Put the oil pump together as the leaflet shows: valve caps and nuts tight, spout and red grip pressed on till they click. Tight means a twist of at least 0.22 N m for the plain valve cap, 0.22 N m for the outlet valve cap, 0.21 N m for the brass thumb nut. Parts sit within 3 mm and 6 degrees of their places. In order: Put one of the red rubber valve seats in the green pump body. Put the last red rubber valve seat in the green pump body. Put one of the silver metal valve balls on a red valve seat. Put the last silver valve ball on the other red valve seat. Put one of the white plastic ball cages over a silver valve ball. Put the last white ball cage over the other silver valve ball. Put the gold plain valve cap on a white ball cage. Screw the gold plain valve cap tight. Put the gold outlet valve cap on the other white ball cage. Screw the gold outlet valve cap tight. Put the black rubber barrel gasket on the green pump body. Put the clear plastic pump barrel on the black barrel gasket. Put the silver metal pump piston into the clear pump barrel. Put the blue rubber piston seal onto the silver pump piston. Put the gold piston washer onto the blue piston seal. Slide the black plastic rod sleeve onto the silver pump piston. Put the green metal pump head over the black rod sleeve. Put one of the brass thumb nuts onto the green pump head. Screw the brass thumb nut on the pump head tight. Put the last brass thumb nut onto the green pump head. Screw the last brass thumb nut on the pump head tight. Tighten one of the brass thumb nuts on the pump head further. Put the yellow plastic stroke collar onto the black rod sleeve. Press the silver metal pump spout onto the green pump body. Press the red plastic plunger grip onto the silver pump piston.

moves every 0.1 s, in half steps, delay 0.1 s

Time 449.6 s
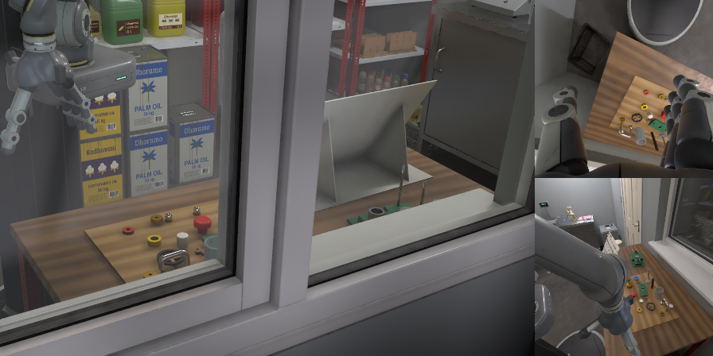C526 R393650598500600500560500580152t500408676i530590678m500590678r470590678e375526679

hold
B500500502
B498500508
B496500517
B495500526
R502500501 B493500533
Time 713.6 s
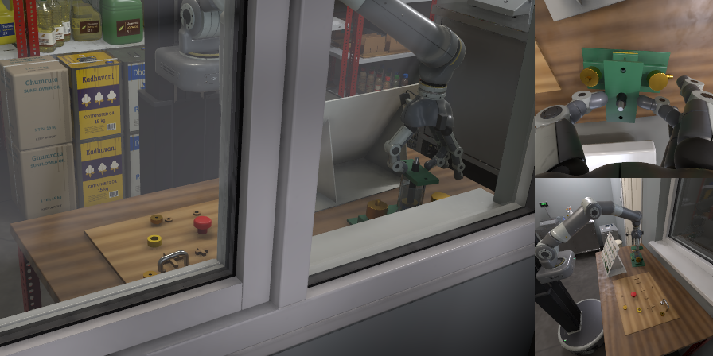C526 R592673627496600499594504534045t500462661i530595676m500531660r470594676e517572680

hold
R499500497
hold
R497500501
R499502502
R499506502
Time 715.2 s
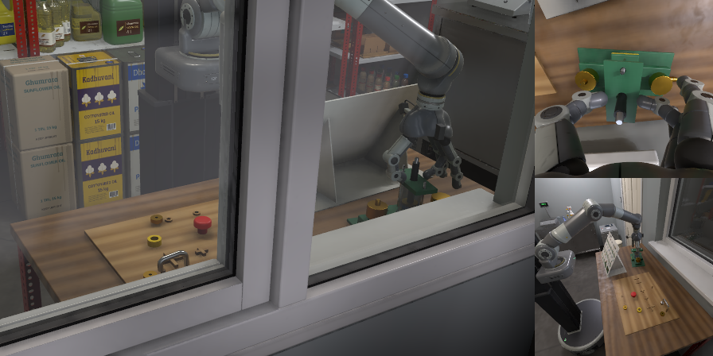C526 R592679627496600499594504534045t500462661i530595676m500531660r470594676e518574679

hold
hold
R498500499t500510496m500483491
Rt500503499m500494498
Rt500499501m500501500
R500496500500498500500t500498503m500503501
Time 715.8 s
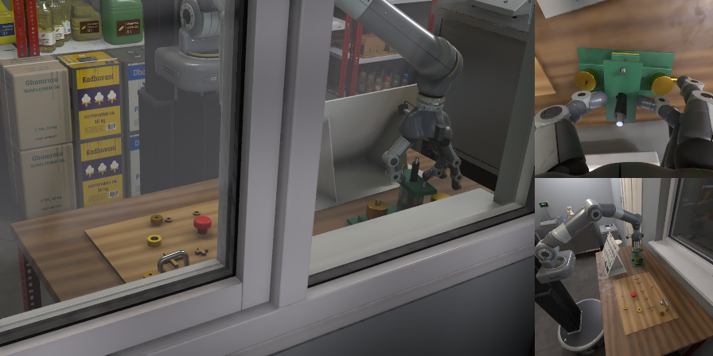C526 R592680627496600499594504534046t500461662i530595676m500530660r470594676e518574678

R500478500t500496506m500504500
R499458502t500499503i500507497m500507505r500507497
R499442502t500501498i500518490r500516491e490480505
R500436500i500520488r500517491
R499444497i500518488m500501501r500516490
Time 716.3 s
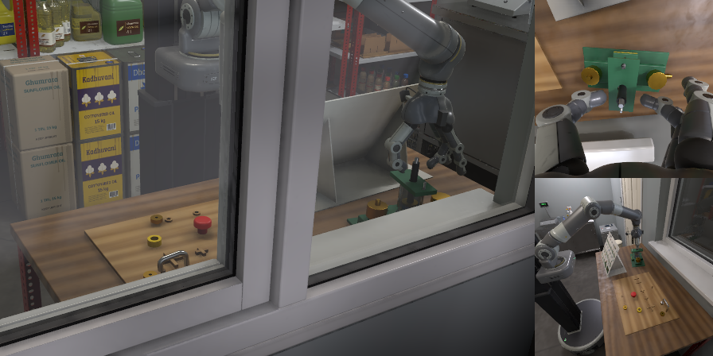C526 R592670627496600498594504535054t500460664i530606671m500537664r470604672e516571680

R500458500i500513491r500514490
R501476503i500509493r500512490
Ri500505495r500509493
Ri500502498
Rr500502498
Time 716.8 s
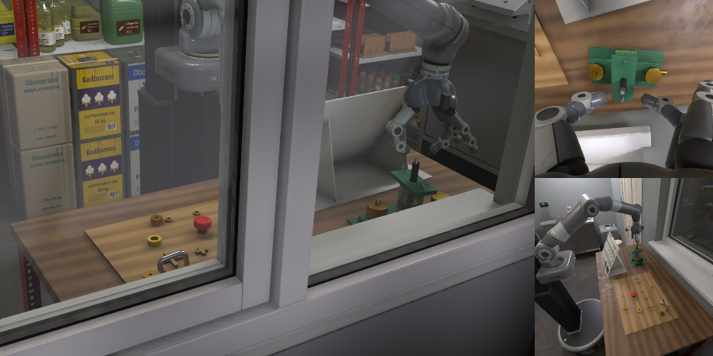C526 R592662627496600499594504535054t500461662i530620661m500538665r470624657e515568681

R498498499500502500500t500502497m500496495
R492484499500504500500t500504496m500495496
R484470499500506500500t500504496m500495496r500501499
R469466498500510500500m500496499
R457474496500514500500t500502499
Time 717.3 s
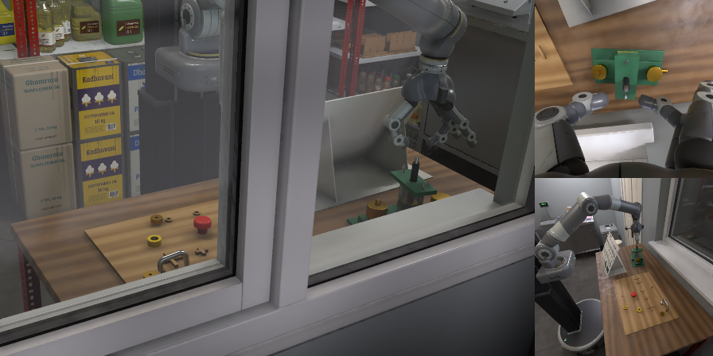C526 R589658627496600499595504531045t500464658i530622660m500533660r470624657e513565682

R451484495500518500500
R449494496503520499500t500502501
R442502496503520499500
R436506496500522500500t500502500i500504496
R424508494500526500500
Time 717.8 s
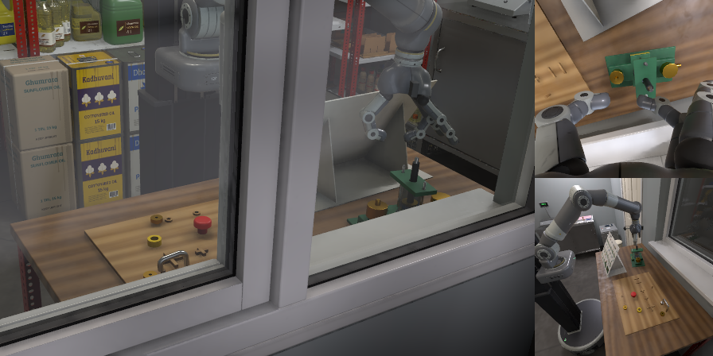C526 R573656625497600499599503512040t500467658i530622660m500530660r470625656e502555684

R414510493501530498500
R408512493501534498500i500504496
R407512495500534500500i500503497
R407512495500532500500
R406512492501534498500
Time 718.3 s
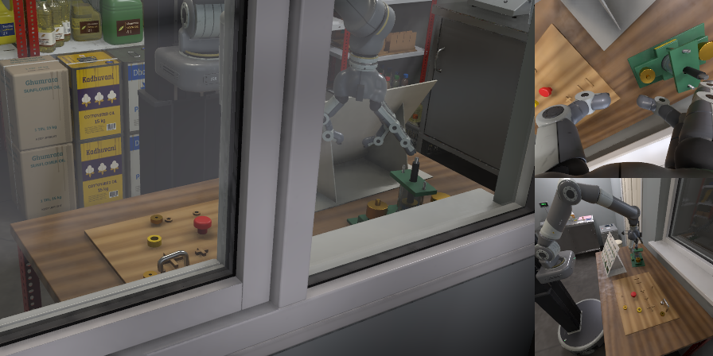C526 R551659623498600500599502484040t500467658i530621660m500530660r470625656e491547687

R401512493501536498500
R397514492500536500500i500503497
R401514493500534500500
R408516493501532498500
R411522494500532500500i500503497
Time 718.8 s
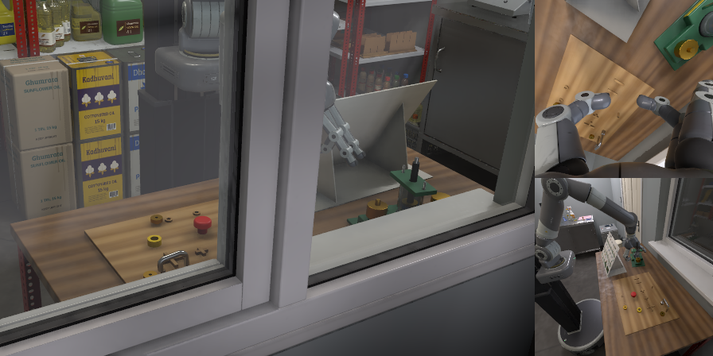C526 R521663621500600500586500449040t500467658i530620661m500530660r470625656e478540692

R411528494500532500500
R411534494500532500500i500503497
R405540494498534499500i500503497
R405542494498534499500i500503497e466504489
R408538493498532499500i500503497
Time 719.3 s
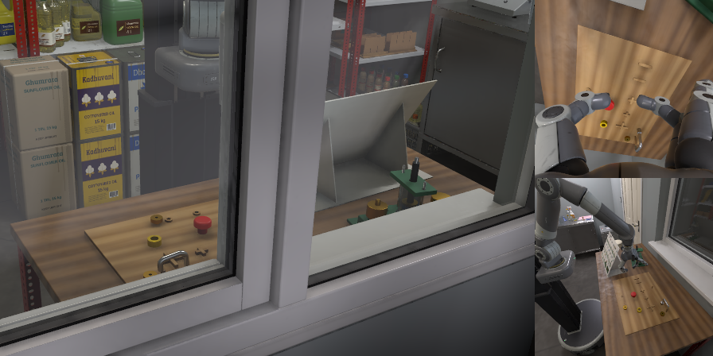C526 R496673619501600499566499424040t500467658i530617663m500530660r470625656e470540690

R412536492498530499500
R415538495500530500500
R415538495500532500500
R414536493498532499500
R410538493498532499500i500506495
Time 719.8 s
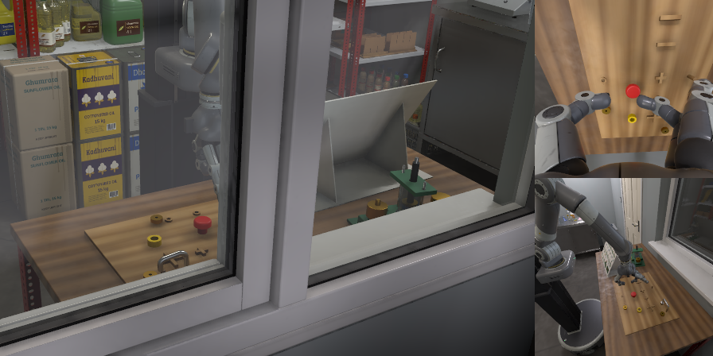C526 R472683617501600498540498408040t500467658i530616665m500530660r470625656e462543686

R405540494497534501500
R411538494497532501500
R422534495498528499500i500505496
R438534497498522499500i500505496
R453532497497516501500i500505496
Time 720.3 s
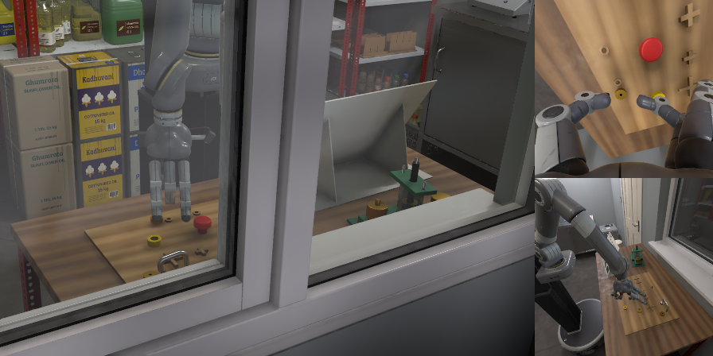C526 R451693615501600497514497401040t500467658i530620662m500530660r470625656e455547681

R475530500i500504496
R490526499499504502500
R498516499
R500504500
hold
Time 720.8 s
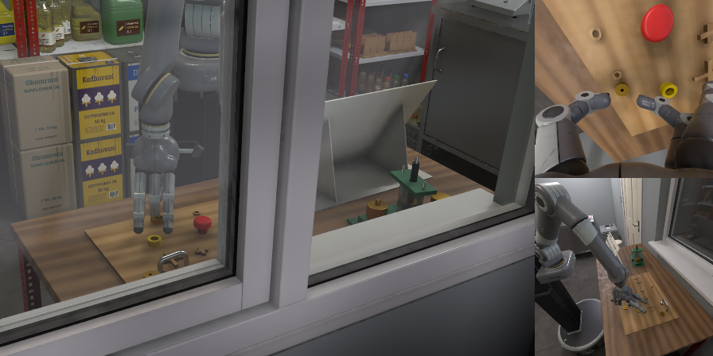C526 R446699614500600496508496400040t500467658i530624657m500530660r470625656e453551677

hold
R500512500
R500526500
R500532500
R501530498
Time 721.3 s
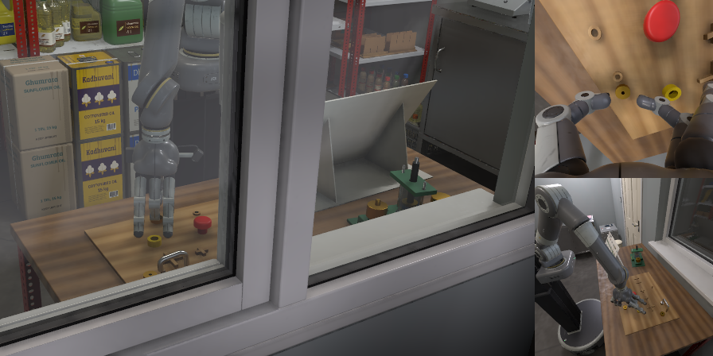C526 R446704615500600496508496400040t500467658i530624657m500530660r470625656e453554674

R500524500
R500518500
R500510500
hold
hold
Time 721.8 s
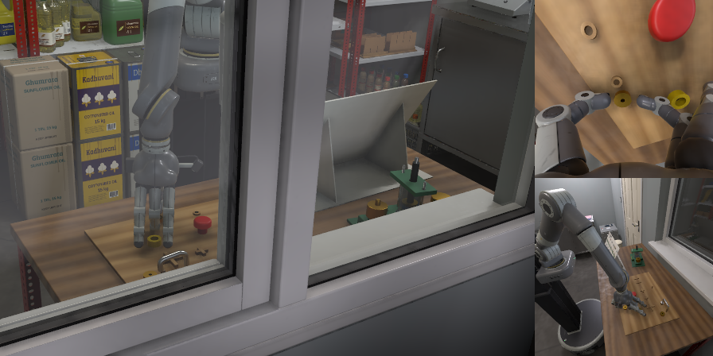C526 R446708615500600496508496400040t500467658i530624657m500530660r470625656e452557672

hold
Rt500505500m500495500
hold
Rt500505500m500495500
Rt500503500m500495500
Rt500503500m500495500
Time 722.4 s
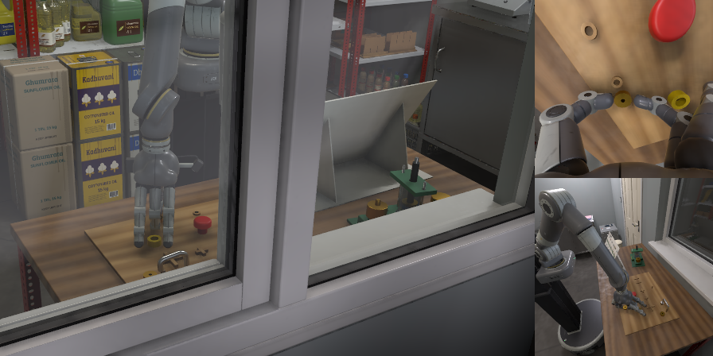C526 R446708615500600496508496400029t500472658i530624657m500525660r470625656e452557672

Rm500495500
Rt500503500m500495500
Rt500504500m500495500
Rt500500499i500500501m500498499r500499501
Rt500501498i500495505m500496497r500496503
R500496500i500493506r500493506
